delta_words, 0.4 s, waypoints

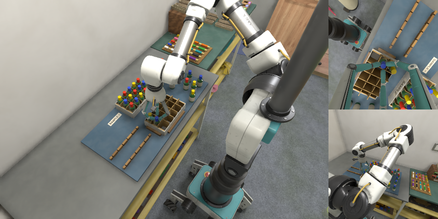R -37 747 518, 0 100 1, -83 -1 55, 19, tips 0 -16 199, 14 8 199, -14 8 199. Base. Camera 1666, 0 80 60, 100 0 0

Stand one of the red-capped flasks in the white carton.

R right 44 up 20 away 145 open 10t500496500i504502500m495503500 B500500500
